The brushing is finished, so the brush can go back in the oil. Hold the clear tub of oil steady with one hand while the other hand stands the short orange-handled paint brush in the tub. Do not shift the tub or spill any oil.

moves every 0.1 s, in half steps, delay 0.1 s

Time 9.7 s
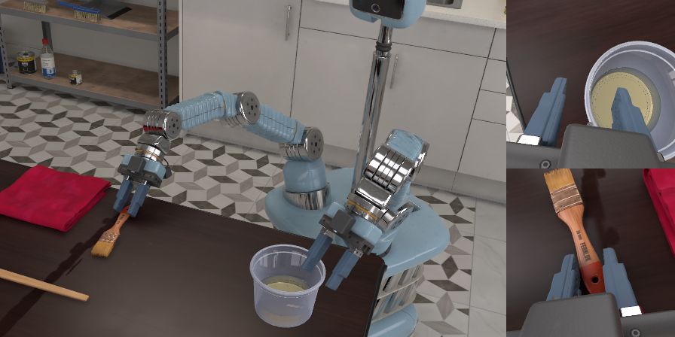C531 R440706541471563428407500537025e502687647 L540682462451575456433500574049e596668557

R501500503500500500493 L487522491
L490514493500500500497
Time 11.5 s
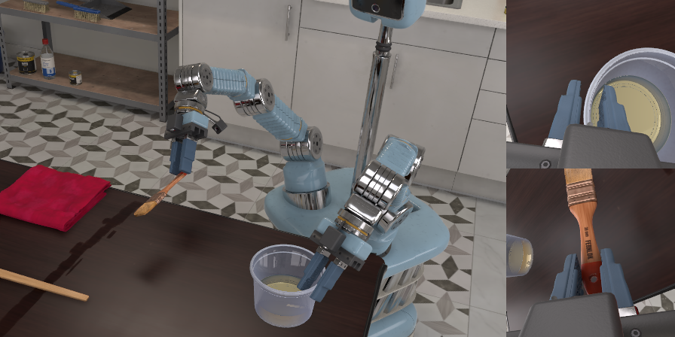C531 R475676542497563422434557549023e514677648 L537687459450574456433500575022e595669556

R560464488490510462500
R558464486490510462500 L501496503500500500497
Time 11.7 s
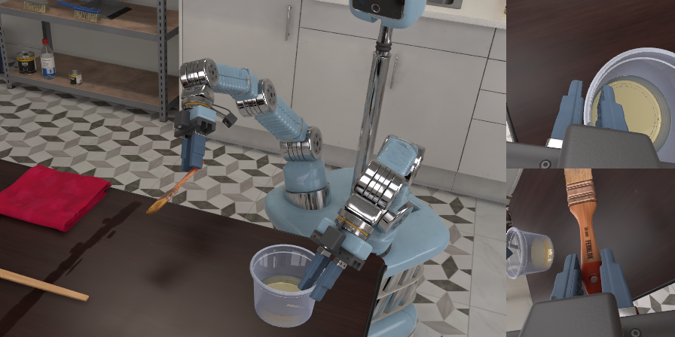C531 R481672540503561421444567549023e515676647 L537687459450575456433500575019e595669556

R559462485490512462500
R557464484492512463500 L501496503499500502497
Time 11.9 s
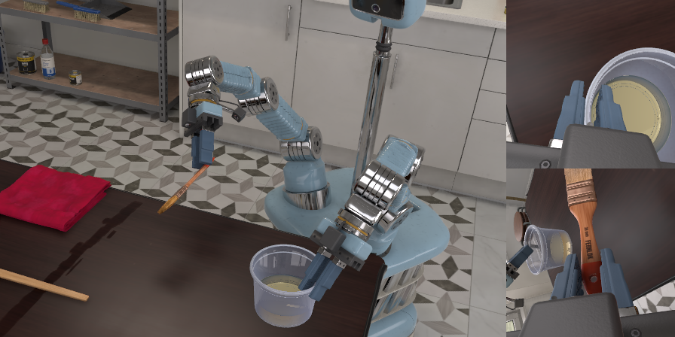C531 R487669538508557418456575549023e516675647 L537687459450575456433500575016e595669556

R556466482492510463500
R553470476490510462500 L501496503500500500497
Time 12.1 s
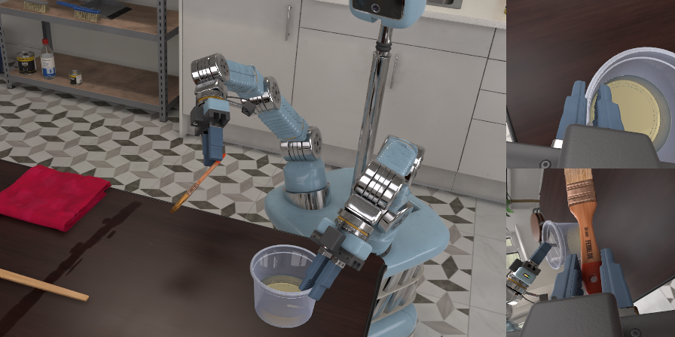C531 R493666536511554417469582549023e518675647 L537687459450574455433500575013e595669556

R549474471490510462500
R547476467492510463500
